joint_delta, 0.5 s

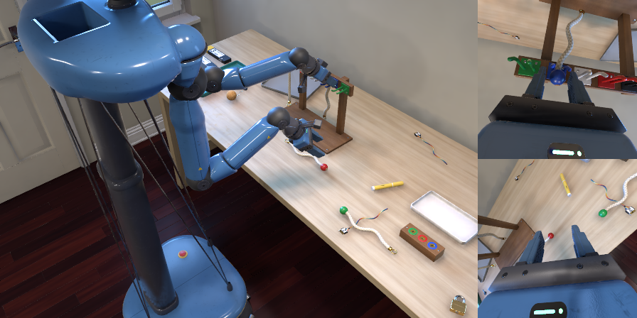R joints 19 -7 133 0 -84 -155, 478 -350 226, 63 -21 -74, -59 -76 -28, 55. L joints -35 47 60 -25 -71 35, 731 -137 287, 70 -1 -71, 2 100 0, 44. Torso joints 778. Base. Camera -428 -1221 1288, 41 63 -66, 80 -60 -7

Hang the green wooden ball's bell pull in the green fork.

R494500480457515537500 L497486544502472490511 B500500500
